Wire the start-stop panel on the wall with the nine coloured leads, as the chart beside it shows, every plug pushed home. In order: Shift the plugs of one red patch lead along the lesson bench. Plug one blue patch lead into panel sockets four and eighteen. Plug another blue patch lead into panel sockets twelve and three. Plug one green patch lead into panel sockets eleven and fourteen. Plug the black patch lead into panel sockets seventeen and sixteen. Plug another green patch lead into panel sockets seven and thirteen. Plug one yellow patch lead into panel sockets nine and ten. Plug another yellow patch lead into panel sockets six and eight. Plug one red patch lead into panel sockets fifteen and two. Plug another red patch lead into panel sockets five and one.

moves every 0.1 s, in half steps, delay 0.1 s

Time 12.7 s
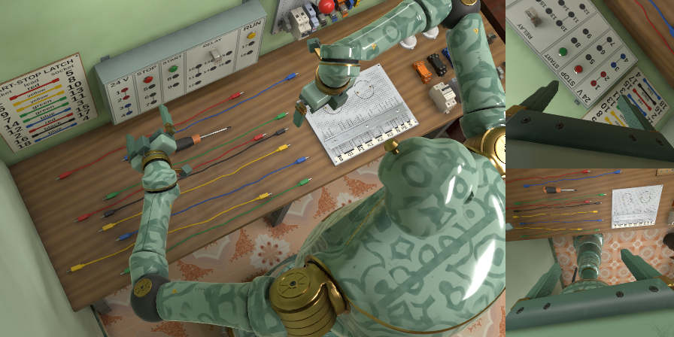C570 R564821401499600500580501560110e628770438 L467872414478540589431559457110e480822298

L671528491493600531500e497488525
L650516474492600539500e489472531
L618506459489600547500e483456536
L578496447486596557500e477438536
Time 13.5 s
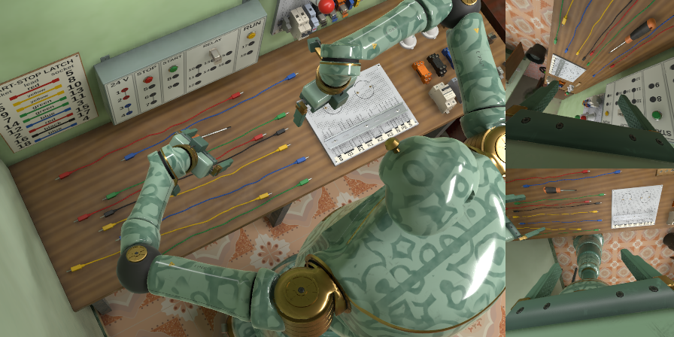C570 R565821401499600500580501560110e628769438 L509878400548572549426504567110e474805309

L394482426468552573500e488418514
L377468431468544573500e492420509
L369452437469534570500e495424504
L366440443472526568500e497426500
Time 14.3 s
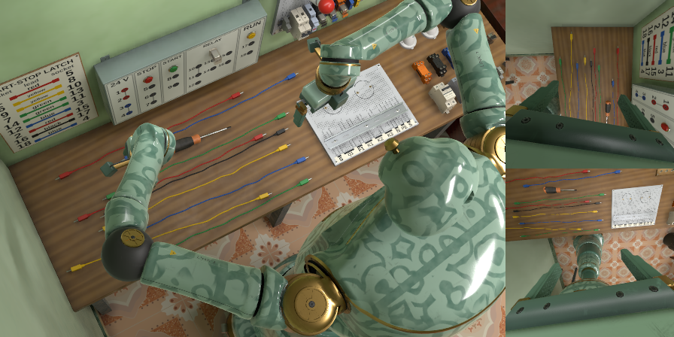C570 R565821401499600500580501560110e628770438 L459859371469595498479495598110e471775309

L423422469486502544500e505460493
L437430475488500537500e505466493
L451440480491500530500e505472496
L463450486493498523500e505476496
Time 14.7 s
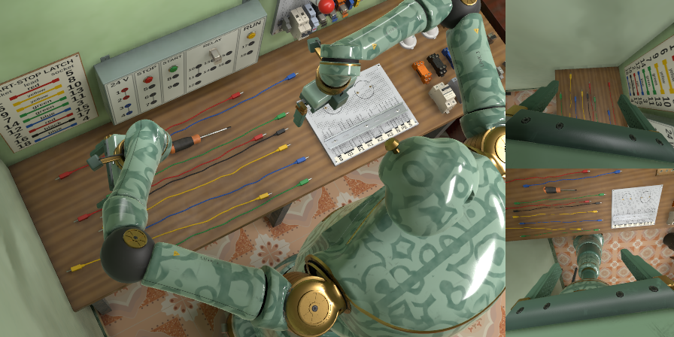C570 R565821401499600500580501560110e628770438 L445846365445583490481499598110e472766307

L476464489495498517500e503486498
L488478494497500510500
L496490498499500506500
hold
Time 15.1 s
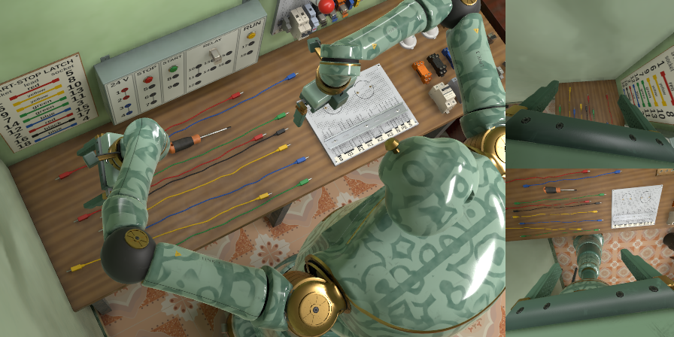C570 R565821401499600500580501560110e628770438 L438838363435575487481500598110e472763306

L500500500
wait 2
R502502499 L502502499
R502508499e500502500 L502508499e500506500
R500516500e502506499 L502516499e501514502
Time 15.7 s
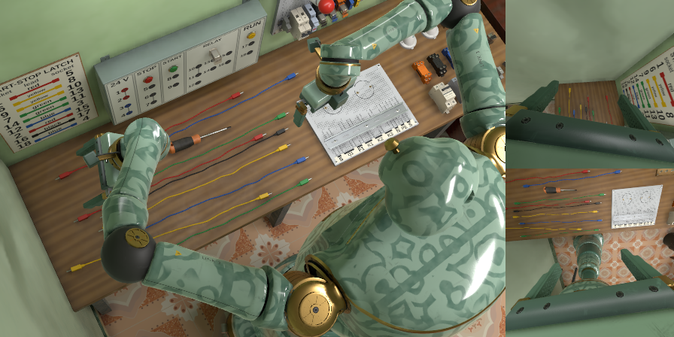C570 R565821401499600500580501560110e628770438 L438838363434574487480500598110e472763306

R500524500e502514499 L500524500e501522502
R500532500e500524500 L500532500e501528502
R500538500e500530500 L500536500e498534501
R502544499e498536501 L502544499e500540503
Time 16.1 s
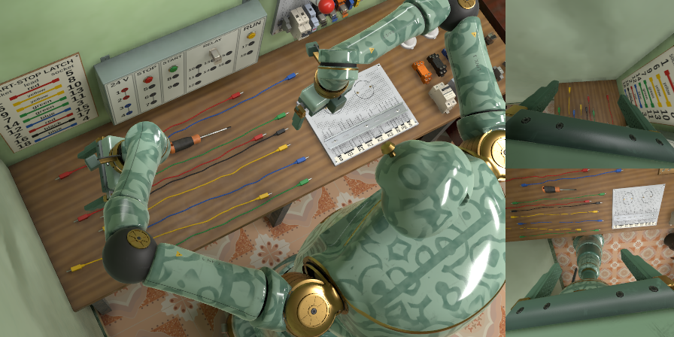C570 R564826401499600500580501560110e628773438 L438843363434574487480500598110e472767307

R502550499e500540503 L502552499e498546504
R502552499e500542503 L500554500e498546504
R500548500e500542503 L500548500e497544502
R500542500e497538502 L501542502e498540501
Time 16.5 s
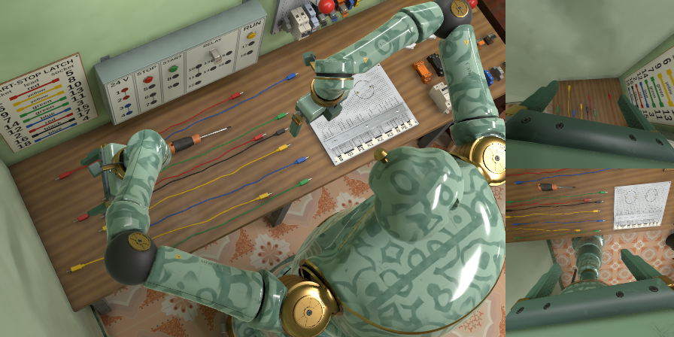C570 R565837401499600500580501560110e628781438 L438854363434574487480500598110e472776308

R500540500e500538503 L502540499e498540501
R502546499e498542504 L502544499e497542502
R502540499e498538504 L500540500e498538501
R500540500e498538504 L500540500e497538502
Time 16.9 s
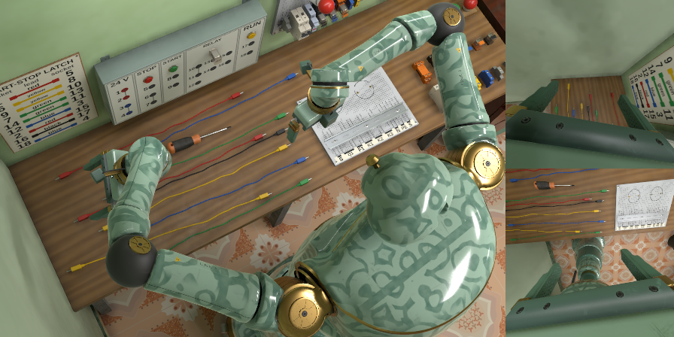C570 R564845401499600500580501560110e628789439 L438862363434574487480500598110e472785308

R500536500e498536504 L502536499e497536500
R500538500e498536504 L500538500e496538501
R502538499e498536504 L502538499e497536502
R500538500e497538505 L502538499e497536502
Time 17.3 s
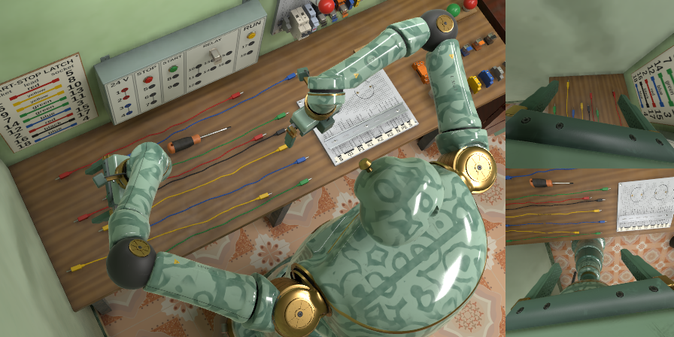C570 R564854401499600500580501560110e627797440 L438871363434574487480500598110e471793308

R500538500e497538505 L500538500e496536501
R502532499e497532505 L500532500e497532500
R502538499e497536505 L500538500499500498500e497536502
R500544500e495542507 L500544500e495542504
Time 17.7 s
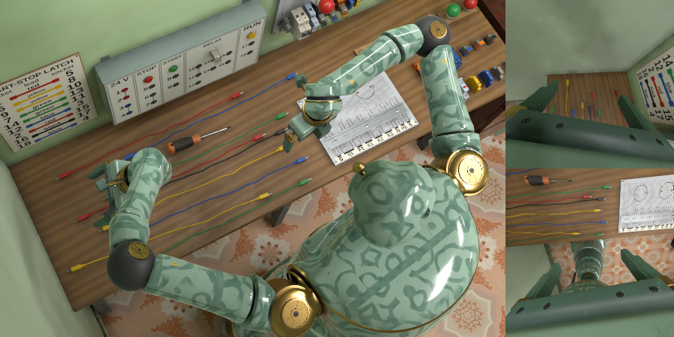C570 R564862402499600500580501560110e627805441 L438879363434574487480500598110e470800309

R500544500e495544507 L500546500e494544502
R500544500e495542507 L500544500e494542502
R502542499e495542507 L502540499e494540502
R502540499e495540507 L502538499e494538502
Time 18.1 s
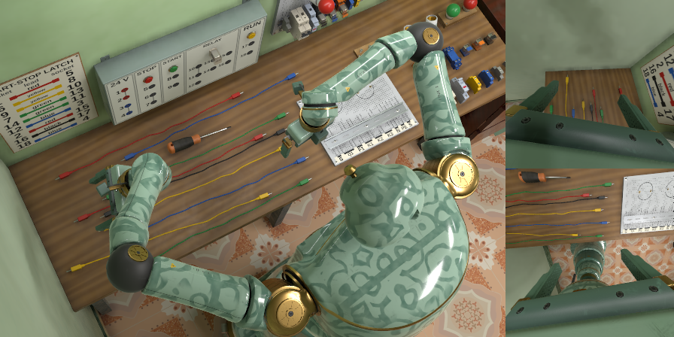C570 R564871402499600500580501560110e626813442 L438889363435575486480501598110e469809309

R500536500e495538507 L502538499e494536502
R500534500e495534507 L500534500e496534501
R500536500499500498500e493538508 L500536500e494536502
R502538499e493540508 L500538497e494538502
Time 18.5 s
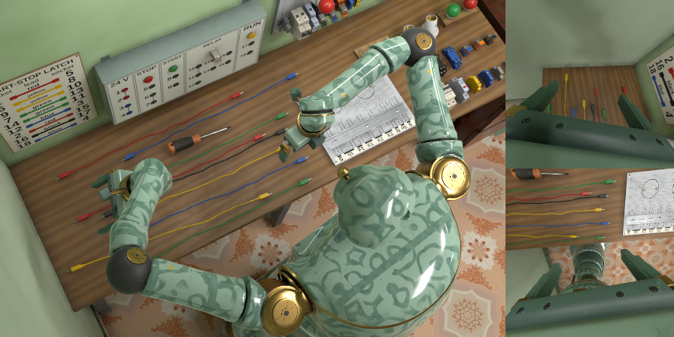C570 R564879402499600500580501560110e625821444 L438897363435575486480501598110e468816310

R500542497e495542509 L500542500e494540502
R500544497e493544511 L500544500e492544503
R500546500e493548511 L500548500e492544503
R500548500e493548511 L502548499e491546502
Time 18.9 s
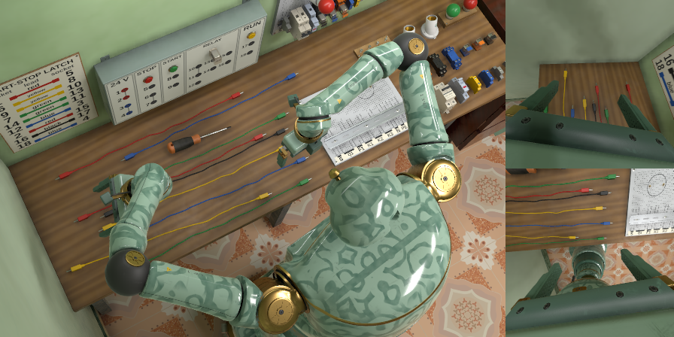C570 R564888401500600499580501560110e623830445 L438905363435575486480501598110e466825310

R500544500e493544511 L502542499e491542502
R502536499e495536509 L502534499e494534502
R502536499e493536511 L500536500e494534502
R502538499e491540512 L502538499e491538502
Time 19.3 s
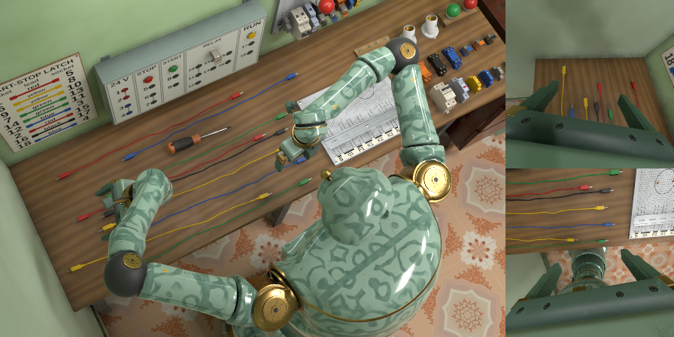C570 R564897402500600499580501560110e621839448 L438914363435575486480501598110e465833311

R499532498e493538511 L500532500e494532499
R500524497501500502500e493530508 L500522500501500502500e495526497
R503518498e495520507 L502516499e496518501
R502510499 L502508499
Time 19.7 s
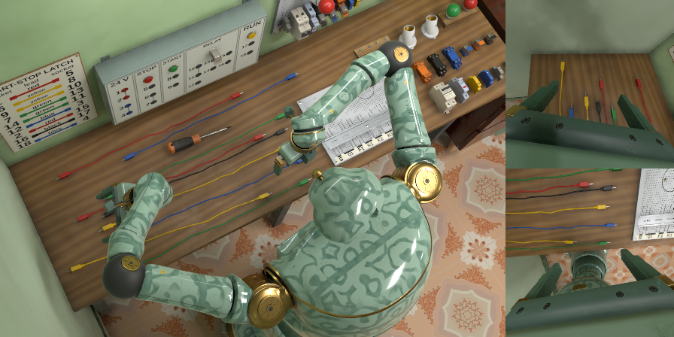C570 R564904401500600499580501560110e620847450 L438921363435575487480500598110e463841311

R502504499
hold
hold
hold
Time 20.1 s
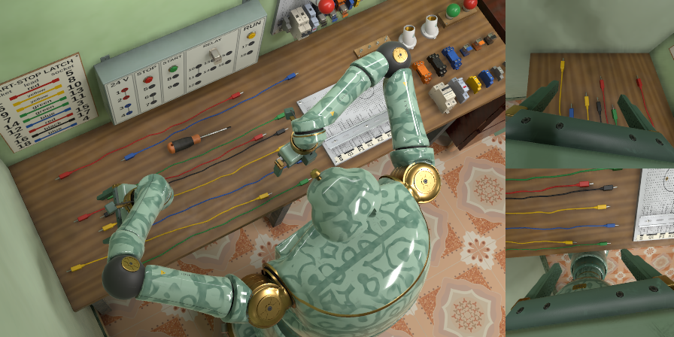C570 R565905401499600500580501560110e619848450 L438922363434574487480500598110e463841311

R491508515506506501460 L495502507500500500460
R480514533511514501460 L487504515500500500460e496514508
R468524553517522502460 L477508523500500500460
R461530564520526502460 L471510528500500500460
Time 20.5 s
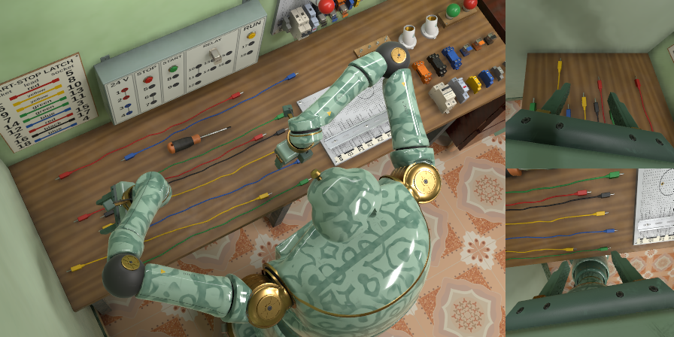C570 R563907404499600504583499556077e619847450 L437923364434574487480500598070e463842312

R459532571522528503500 L467512536500500500478
R458532573525530503500 L464512541
R458534573525532503500 L461514544
R458534573525532503500 L459518542
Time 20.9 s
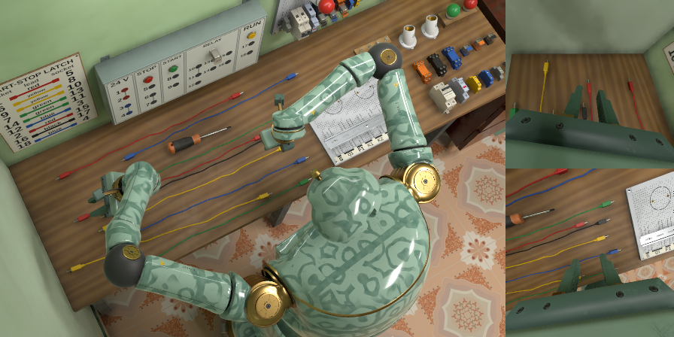C570 R553915420500598521593492535037e614848449 L429926373435574486480500598027e462846318

R461532574524530504500 L461518544
R464532574524528504500 L463516544
R462532575525530503500 L463514547
R462530575525530503500 L462516545
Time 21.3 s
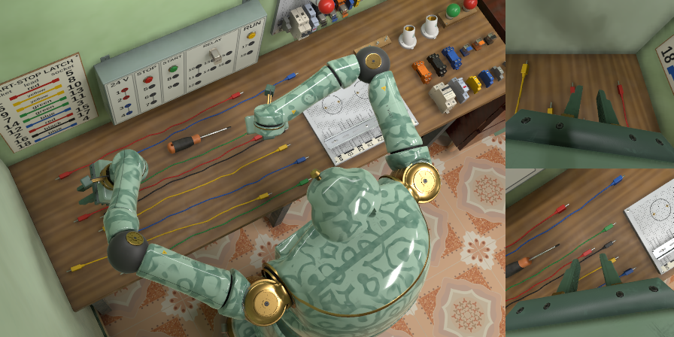C570 R545922436505593536599490513037e606850447 L421929382435574486480501598027e463851326

R462530575525530503500 L462516545
R464530574525530503500 L463516544
R464530574525530503500 L465516546
R464530571524528504500 L466516544
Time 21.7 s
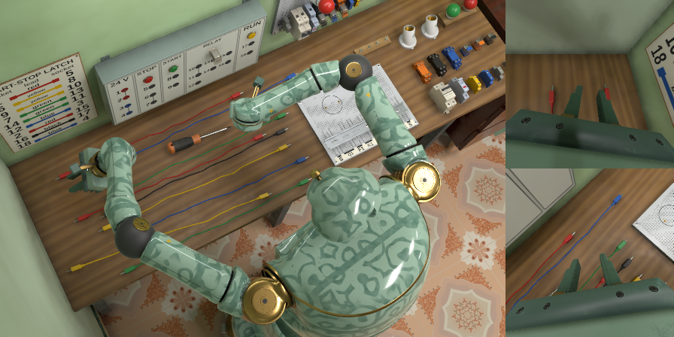C570 R537928451513586549599491489037e596854443 L413933392435574486480500598027e466858336

R464530571524528504500 L468516540
R468532566524528504500e448554470 L472514535
R475530553521524504500 L478512527
R484524538517518502500 L486512518
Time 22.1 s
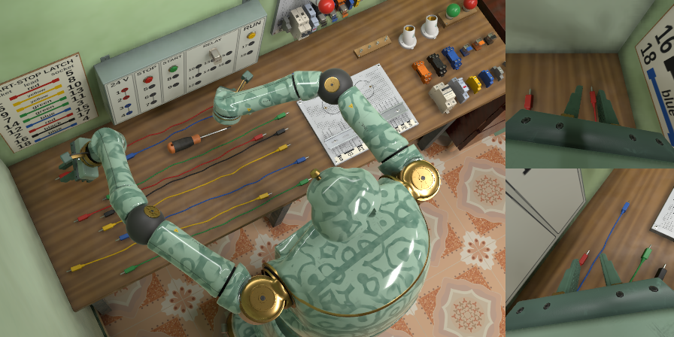C570 R529935465523578559594497467037e585862437 L406936400435575486480500598027e471867346

R490512520 L493506511
R495506507504502502500 L498502504
hold
hold
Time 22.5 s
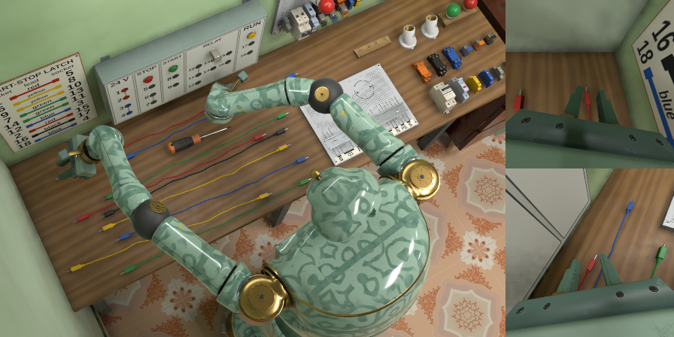C570 R528938469526574562592500462037e581868433 L405938402435574487480500598027e474872350

L499500498
hold
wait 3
R502498499 L502496499
hold
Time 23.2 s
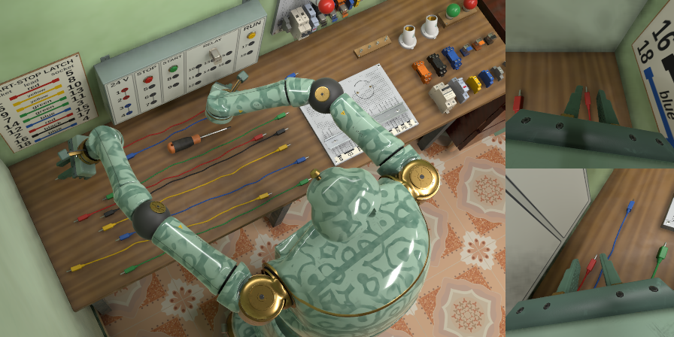C570 R527938469525575562592500462037e581868434 L404938402434574487480500598027e474872350

hold
R502498499
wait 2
R501516507 L499516498
R500534513 L496534501500498500500
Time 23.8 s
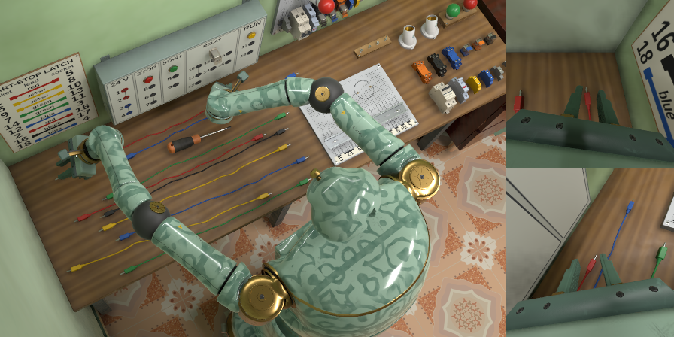C570 R528938469525575562592500462037e581868434 L404938402434574487480500598027e474872350

R500544516500502500500 L494544502
R498540514 L495540504
R499536508 L497534502
R501530502 L499528498
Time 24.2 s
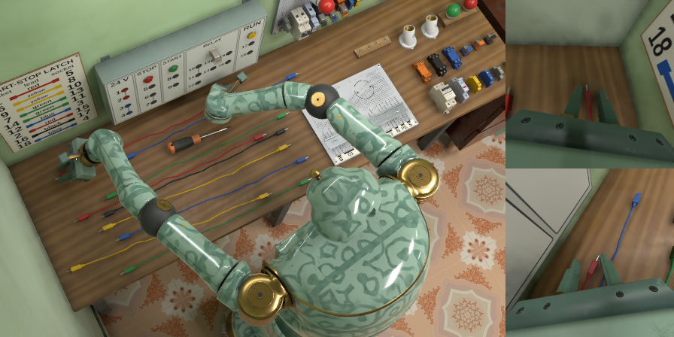C570 R527946472526575561592500461037e579875432 L403946402435574486479500598027e478880354

R500518500 L502518499e515524509
Le505510503
hold
R502506499499500498463 L500506500500498500473
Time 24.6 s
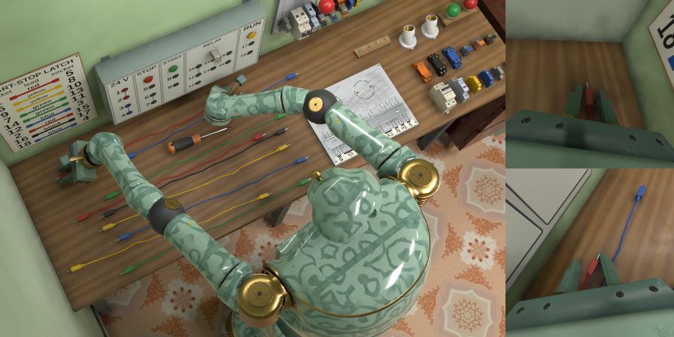C570 R527949473526574562592501461037e578878430 L403949402434574486480500598027e482886356

hold
hold
hold
hold
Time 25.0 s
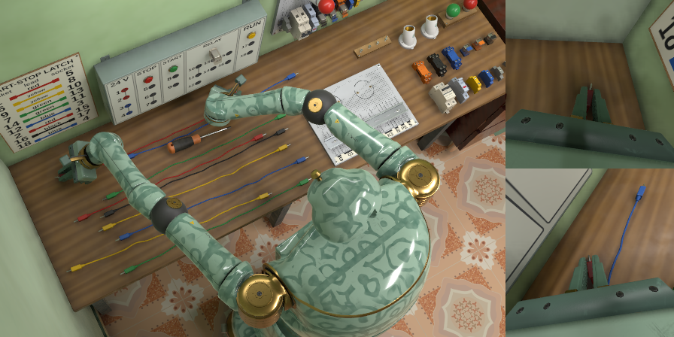C570 R527949473526574562592500461011e578878430 L403949402434574485478500598011e483887357

hold
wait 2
R503484495 L502486499
R509460488 L505464493
R516430475500506500500 L510436477
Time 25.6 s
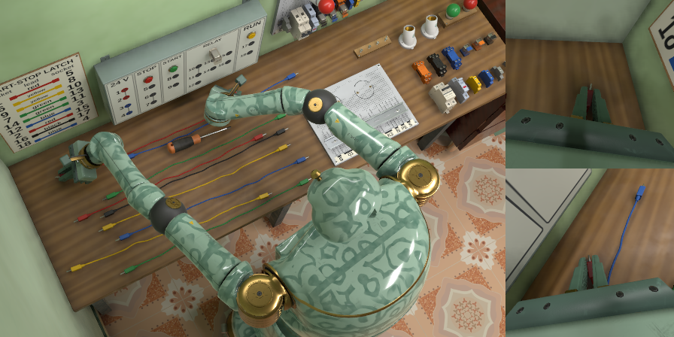C570 R527949472526574561592500461011e579877431 L403949403434574485479500598011e481885356

R527422453500512500500 L520424461502498499500
R540444431500522500500 L530438438502492499500e445418424
R549474413500532500500 L539464421499488498500e454438419
R551492404499538498500 L545486411499486498500
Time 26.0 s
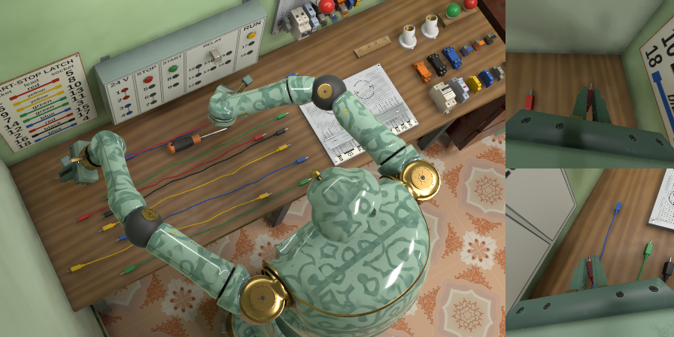C570 R532935464530574559589501454011e582864435 L407936395435574485477499597011e468866342

R551496404499540498500 L548494409499486498500
R553498402500540500500e499500498 L548496406500484500500
R553500400500538500500e501508502 L548498406498484501500
R552500401499538498500e501510502 L550500408497484500500
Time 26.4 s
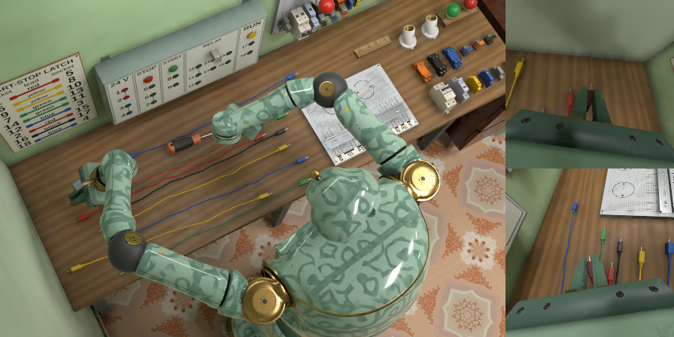C570 R542934447544575550576500434011e582861434 L415934379436574480469500595011e462858326

R552504401499538498500e502516503 L550504408499486498500
R550514405500538500500 L543518415500486500500
R546528413502534499500e497534500 L537536428500488500500
R530548444500522497500e493542495 L523550459
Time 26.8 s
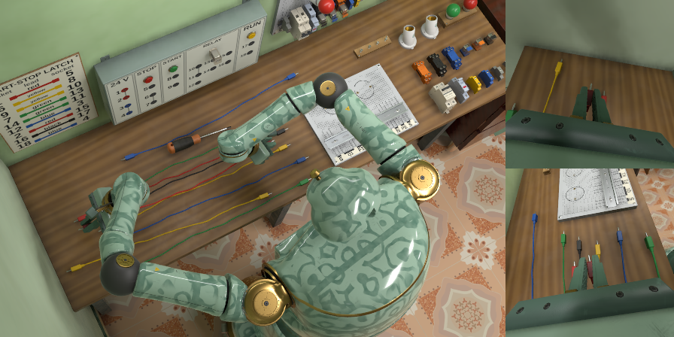C570 R554935424556575536553500415011e582865435 L426936359439574473459500591011e460855314

R513560475499510498500 L509556483
R503556495 L503548498
R502540499498500501510 L501532502500500500510
R499520498501500502509 L502516499
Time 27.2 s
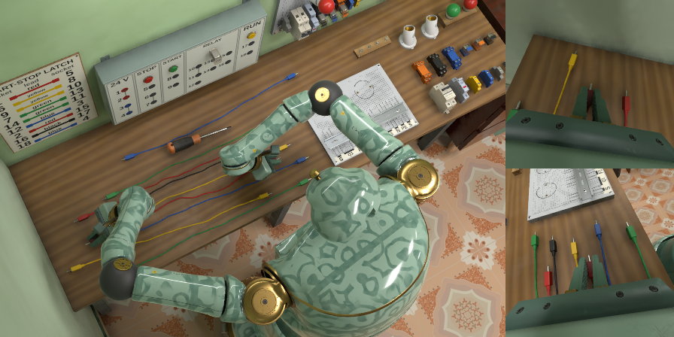C570 R558946417561574529544500410011e581873434 L429947354440574471456500590011e459860313

R500506500501500502500
R500500500
hold
hold
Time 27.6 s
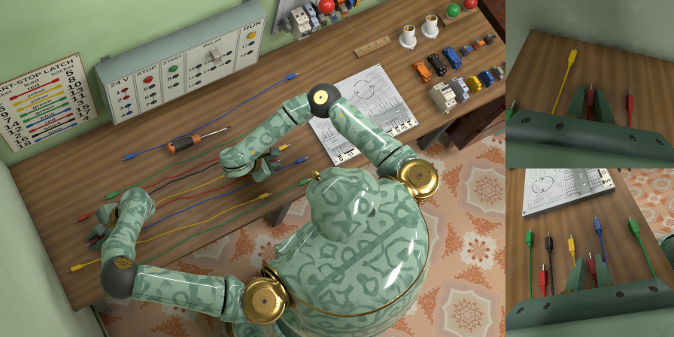C570 R558949417560574530544500410020e581875434 L429949353440574471456500590021e459862314

R502484499 L502476503
R503468500 L508456514
R512454509 L522452544500498500500
R524448517 L538466574
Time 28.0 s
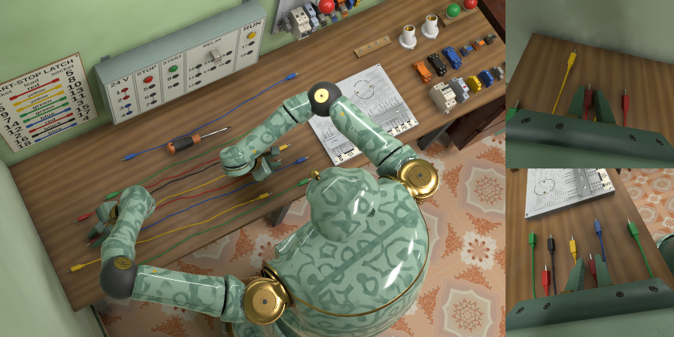C570 R558946417560574530544500410020e581873434 L429944355440574471456500590021e459859314

R535446531499494498500 L547476595500496500500
R540448538499488498503 L548484597500496500500
R544448539500482500500 L548490597500496500500
R544446539500478500500 L549494599500496500500
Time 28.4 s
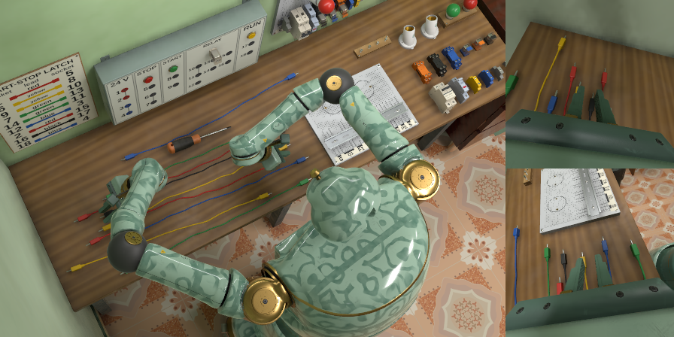C570 R563937422559574531547500412021e588863440 L437939370440574469454500589021e463857330

R543448542500478500500e553448522 L549498599500496500500
R542448543499478498500e555450518 L548500597502496499500
R539452540499480498500 L547502595502496499500
R538456536502480499500 L544502592
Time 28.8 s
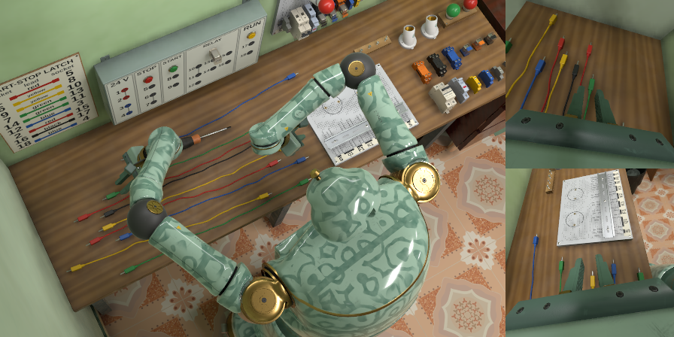C570 R572926431553575540560500420023e600852445 L447938391441574467451501587021e473860349

R532466528502484499500 L535504580501498502500
R523474523500488500500 L521506560
R513484513 L509506531
L501502512
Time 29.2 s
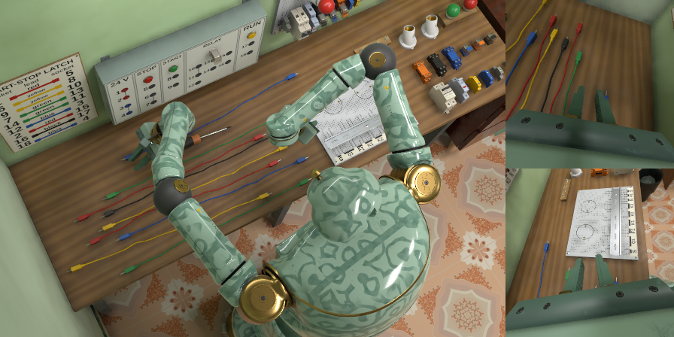C570 R579917439547575547571500429023e609843446 L455939410442574466449500586021e487867364

hold
hold
L500498500500500500500
R502498499500498500500
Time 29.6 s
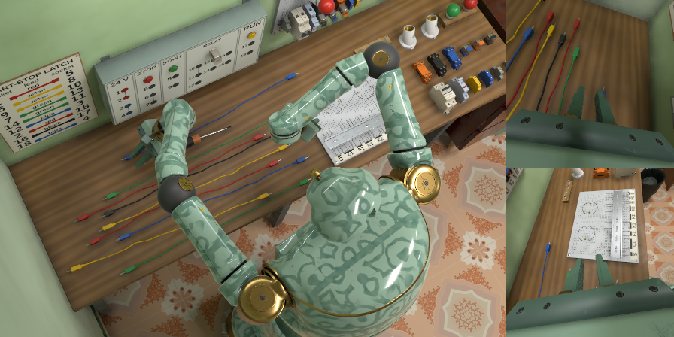C570 R580916439547575548571500430023e610843446 L455940411442574466449500586021e488868365

hold
hold
R500500500 L491508512500506500500
L483516524500514500500
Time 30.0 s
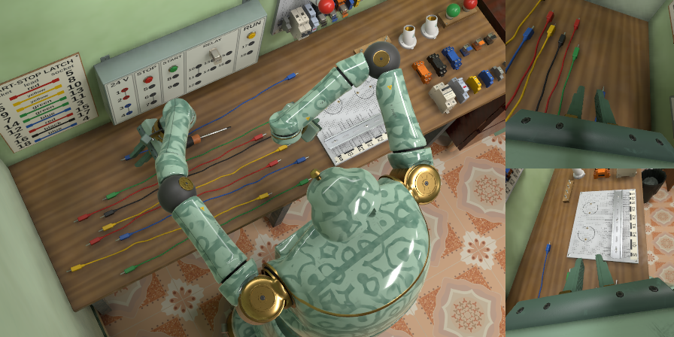C570 R580916439546575548572500430023e611842446 L455940412442574466449500586021e488868365

L479524529500516500500
L481528528500516500500
L489530519
L495528507
